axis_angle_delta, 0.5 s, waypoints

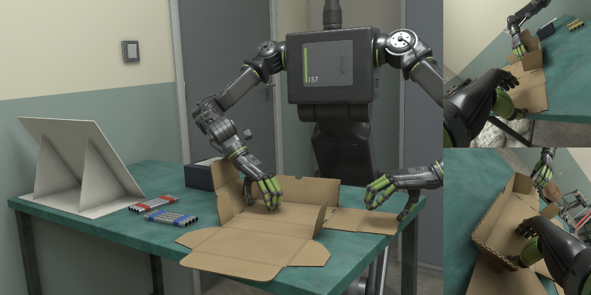R 494 -79 17, 1 0 -100, 11 99 0, 60, tips 15 9 125, 21 84 125, 4 85 125, -12 85 122, -27 87 109. L 498 236 33, 3 -45 -89, -23 87 -44, 61, tips 15 -8 125, 21 -84 125, 4 -85 126, -12 -85 121, -27 -84 111. Base. Camera 1549 375 399, -86 -46 -19, -46 88 -6

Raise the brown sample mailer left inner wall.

right position: -0.3 0.0 -1.7; rotation: 0.78 0.46 0.42 1.0; gripper: 4.5; thumb: -0.3 1.5 -0.2; index: 0.0 0.0 0.0; middle: 0.0 -0.2 0.1; ring: 0.0 0.0 0.0
left position: 0.2 -0.7 -0.1; rotation: -0.90 -0.06 0.44 1.3; gripper: 5.0; thumb: 0.1 -0.4 0.0; index: 0.0 0.1 0.0; middle: 0.0 0.0 0.0; ring: 0.0 0.0 0.0; little: -0.1 -0.3 -0.1
base: 0.0 0.0 0.0
